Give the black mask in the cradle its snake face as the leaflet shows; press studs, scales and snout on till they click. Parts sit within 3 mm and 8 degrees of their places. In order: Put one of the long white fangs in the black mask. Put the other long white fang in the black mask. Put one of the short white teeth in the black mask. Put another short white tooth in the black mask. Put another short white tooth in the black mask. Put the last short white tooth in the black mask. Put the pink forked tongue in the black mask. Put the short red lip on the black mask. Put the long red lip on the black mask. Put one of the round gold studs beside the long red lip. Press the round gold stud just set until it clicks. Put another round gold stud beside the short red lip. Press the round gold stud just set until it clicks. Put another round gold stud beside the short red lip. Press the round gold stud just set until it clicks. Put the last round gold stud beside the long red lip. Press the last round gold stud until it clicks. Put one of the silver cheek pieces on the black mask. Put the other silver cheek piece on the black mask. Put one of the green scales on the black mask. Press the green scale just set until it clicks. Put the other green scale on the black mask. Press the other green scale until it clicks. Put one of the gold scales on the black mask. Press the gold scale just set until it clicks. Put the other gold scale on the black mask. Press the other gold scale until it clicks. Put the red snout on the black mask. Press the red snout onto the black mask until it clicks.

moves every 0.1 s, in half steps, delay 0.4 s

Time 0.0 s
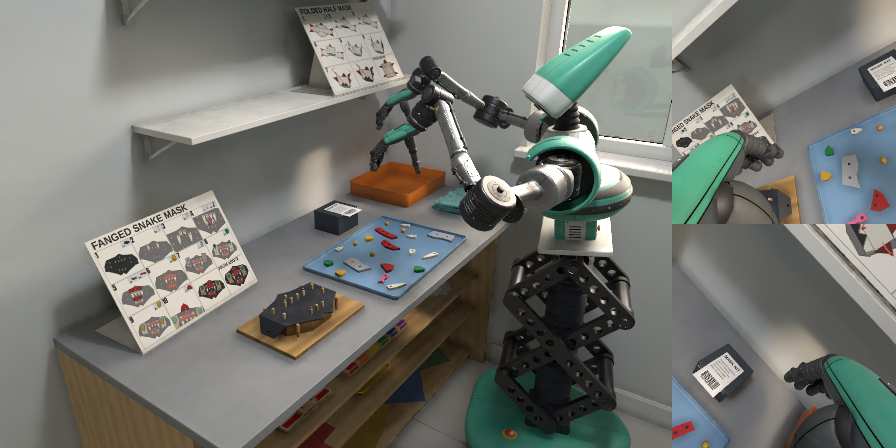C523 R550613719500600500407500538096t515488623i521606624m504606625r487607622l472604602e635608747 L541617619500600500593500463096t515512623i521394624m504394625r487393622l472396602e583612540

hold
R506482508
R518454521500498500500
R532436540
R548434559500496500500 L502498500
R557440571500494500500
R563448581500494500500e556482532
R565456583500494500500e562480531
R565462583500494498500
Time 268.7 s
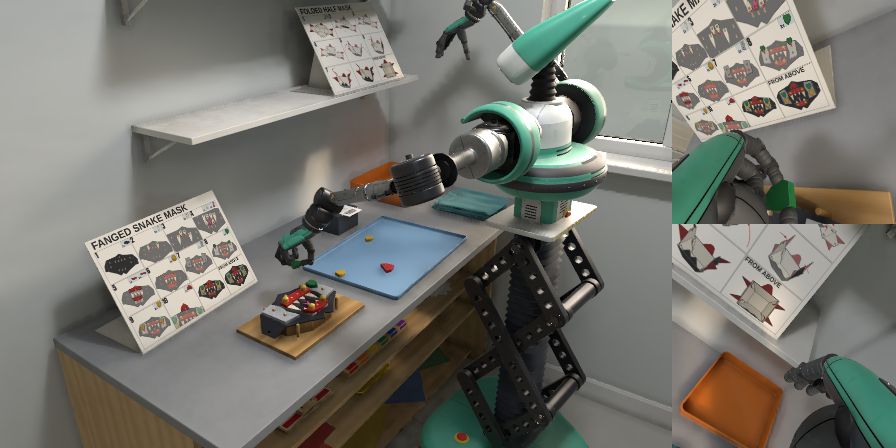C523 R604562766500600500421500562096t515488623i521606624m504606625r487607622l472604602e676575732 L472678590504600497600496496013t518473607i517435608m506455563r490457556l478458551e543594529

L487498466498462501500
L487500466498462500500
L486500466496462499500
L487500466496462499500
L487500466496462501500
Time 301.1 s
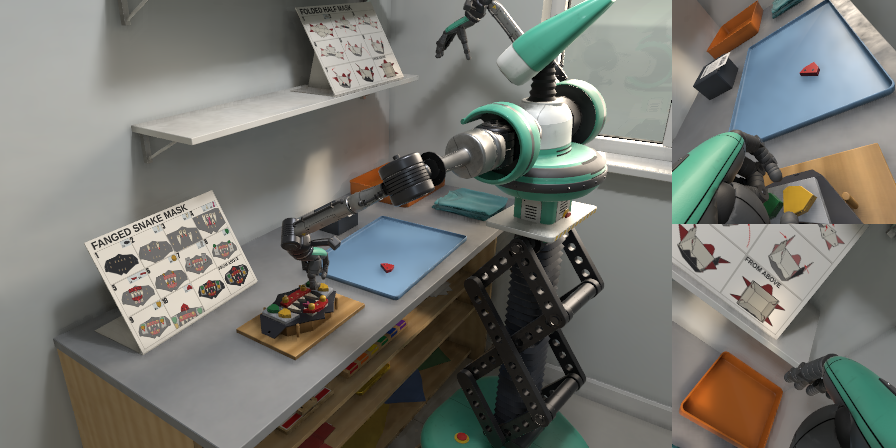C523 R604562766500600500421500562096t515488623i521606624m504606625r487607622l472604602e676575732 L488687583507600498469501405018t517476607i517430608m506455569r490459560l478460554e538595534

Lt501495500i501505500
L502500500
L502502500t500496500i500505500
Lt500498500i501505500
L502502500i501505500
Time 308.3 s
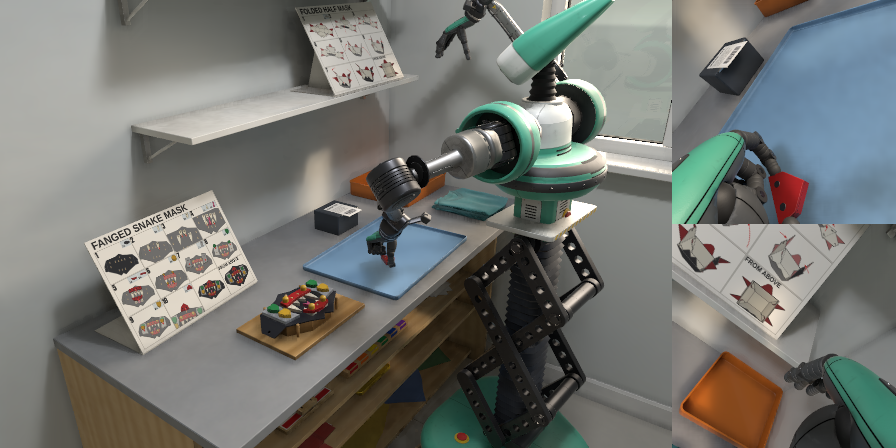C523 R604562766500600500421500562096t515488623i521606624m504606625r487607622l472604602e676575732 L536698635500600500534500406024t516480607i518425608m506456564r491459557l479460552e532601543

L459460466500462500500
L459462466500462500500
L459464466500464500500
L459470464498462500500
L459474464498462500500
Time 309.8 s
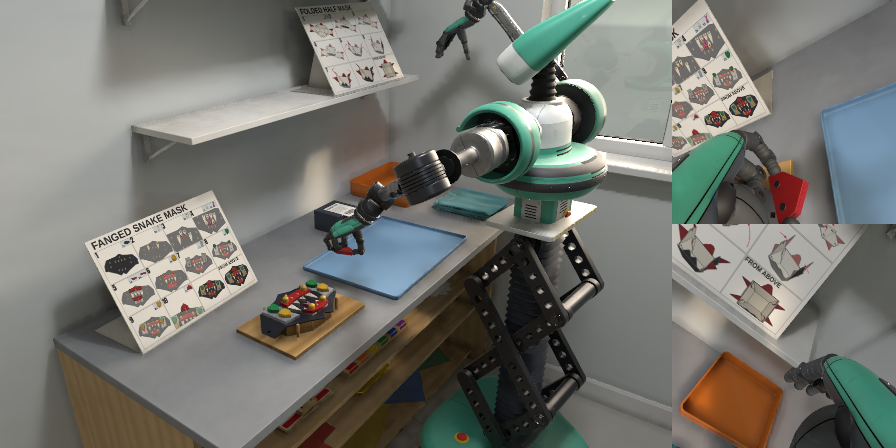C523 R604562766500600500421500562096t515488623i521606624m504606625r487607622l472604602e676575732 L504678608499600501598501479025t516480607i518425608m506455563r490457556l478458551e545592527

L459500464500462500500
L459500466500462500500
L459498466500462500500
L459498464498462500500
L459500466498462500500
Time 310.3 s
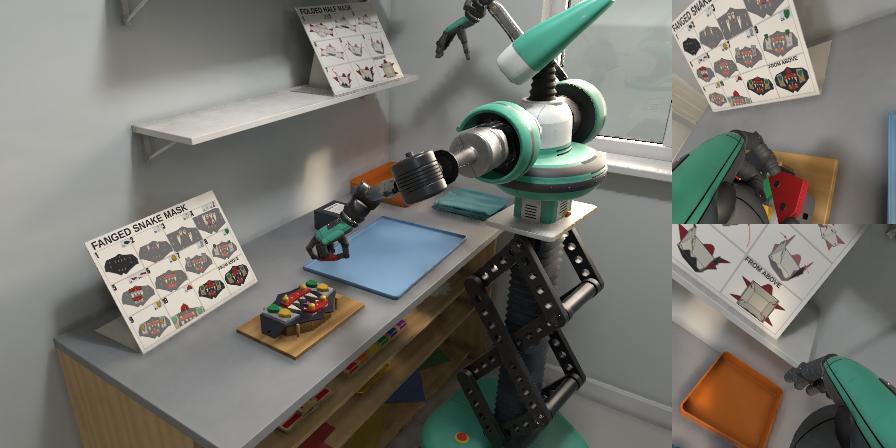C523 R604562766500600500421500562096t515488623i521606624m504606625r487607622l472604602e676575732 L493678598499600501599500513025t516480607i518425608m506455563r490457556l478458551e544592528

L457500465500462502500
L457500463500462502500
L459500464500462500500
L459502466500462500500
L459506466500464500500
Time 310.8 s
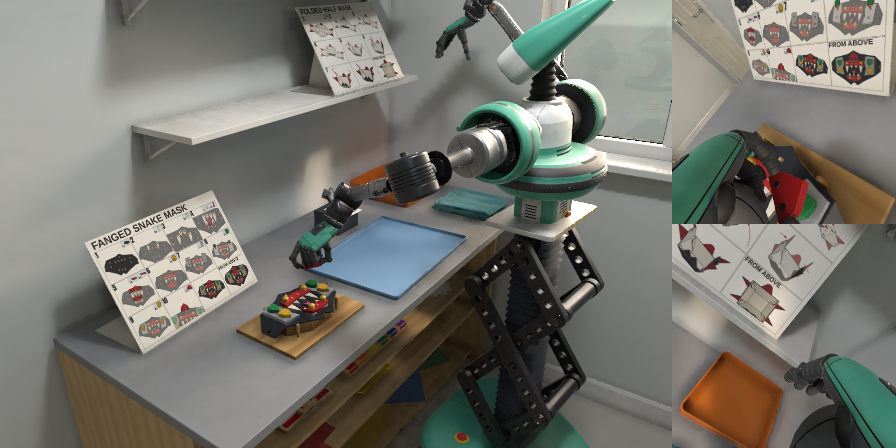C523 R604562766500600500421500562096t515488623i521606624m504606625r487607622l472604602e676575732 L482677589499600500588500547025t516480607i518425608m506455563r490457556l478458551e541593531

L461516466500464500500
L464526469500468500500e477504529
L478538480500480500500
L489542493500492502500
L500534498t502479491i502521491
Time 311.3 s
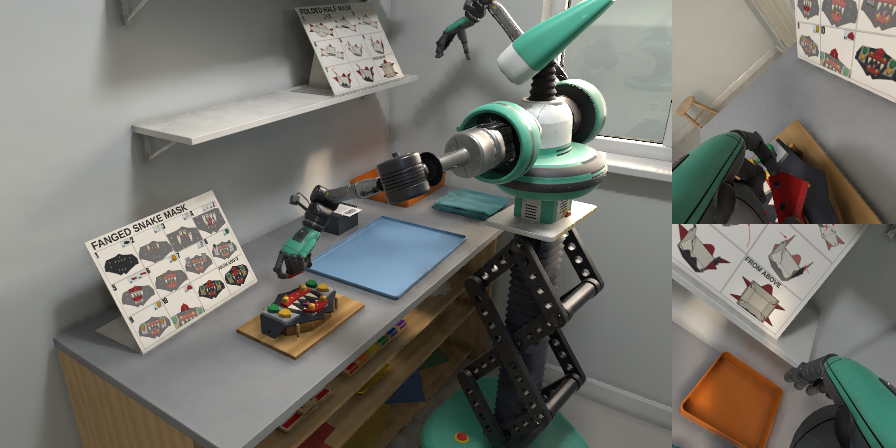C523 R604562766500600500421500562096t515488623i521606624m504606625r487607622l472604602e676575732 L471679579499600501567500574025t516480607i518425608m506455563r490457556l478458551e537595536

hold
hold
hold
hold
L502500500498504500500
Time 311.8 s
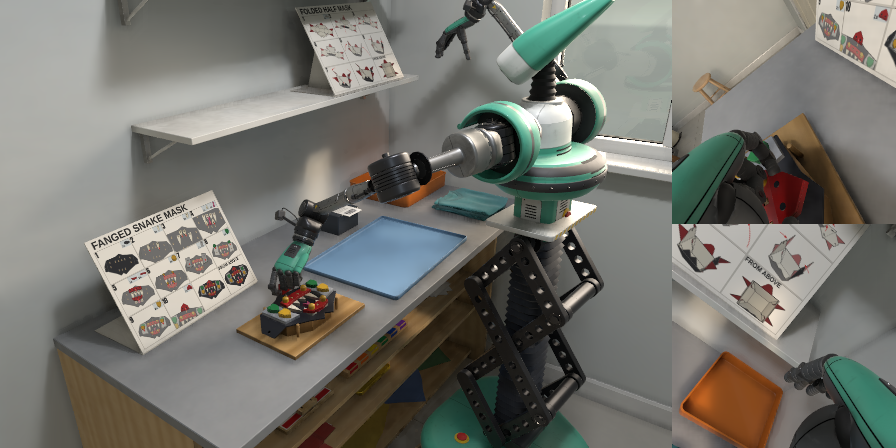C523 R604562766500600500421500562096t515488623i521606624m504606625r487607622l472604602e676575732 L467688576498600500557501582025t517480607i516425608m506455563r490457556l478458551e532597542

L502504500496508499500
L502506499496510501500
L504504499496510501500
hold
L500500500500502500500
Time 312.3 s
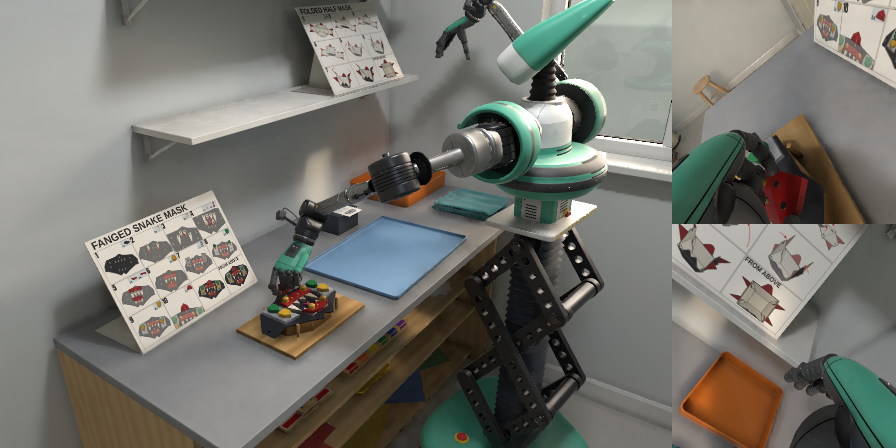C523 R604562766500600500421500562096t515488623i521606624m504606625r487607622l472604602e676575732 L467688576498600499558501581025t518479607i516424608m506455563r490457556l478458551e532597542

L500500500
hold
L500500500
L500504500499500498500
L500508500499500494500
L500510500
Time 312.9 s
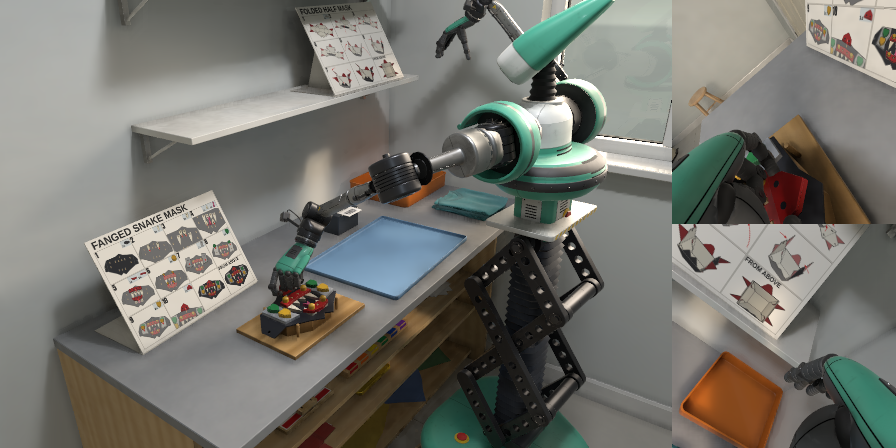C523 R604562766500600500421500562096t515488623i521606624m504606625r487607622l472604602e676575732 L467688576498600497563503578025t518479607i516424608m506455563r490457556l478458551e533597542

L498512500
L500516498t499480492i504522491
L500516498
hold
L502504500t500479492i504522490
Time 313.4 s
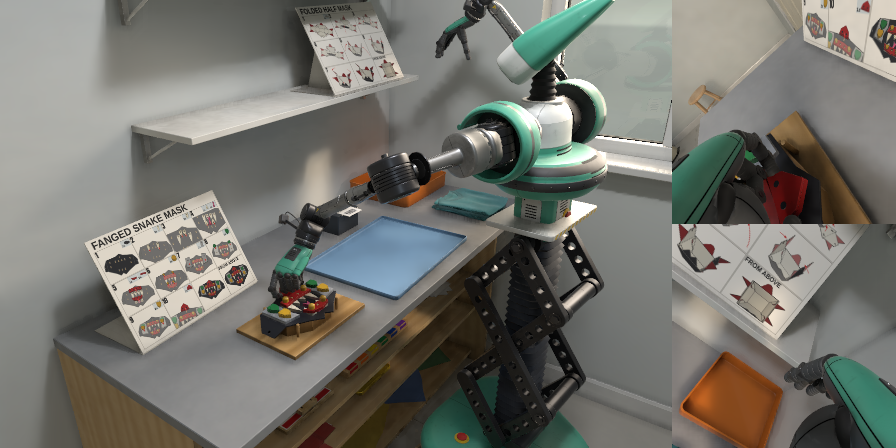C523 R604562766500600500421500562096t515488623i521606624m504606625r487607622l472604602e676575732 L467690576501600497563502578025t518479607i516424608m506455563r490457556l478458551e532598543

hold
Lt500481494i504523489
L500500498
L502492499
L502482499
